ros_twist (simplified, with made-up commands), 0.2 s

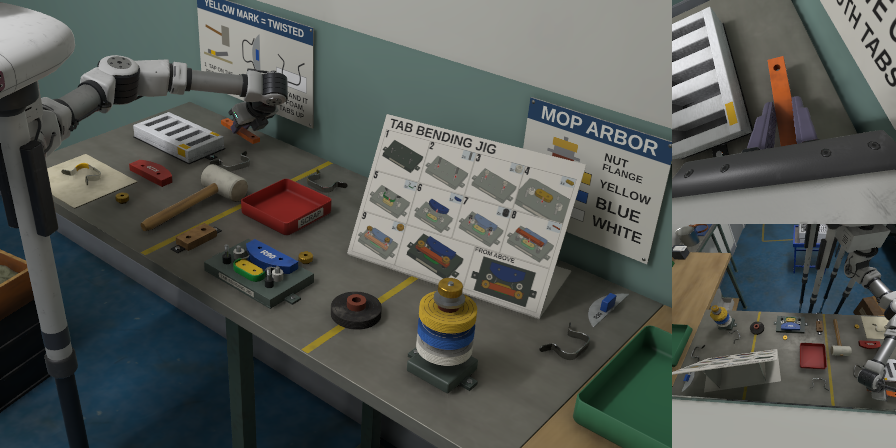R 917 -95 843, 32 63 -71, 90 -44 1, 21. Base. Camera -881 -1200 1816, 78 36 -52, 43 -90 2

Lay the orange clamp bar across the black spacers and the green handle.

twist: {linear: {x: -0.091, y: -0.085, z: 0.093}, angular: {x: 0.00, y: 0.00, z: -1.01}}
gripper: {position: 0.000}
cmd_vel: {linear: {x: 0.000, y: 0.000}, angular: {z: 0.00}}
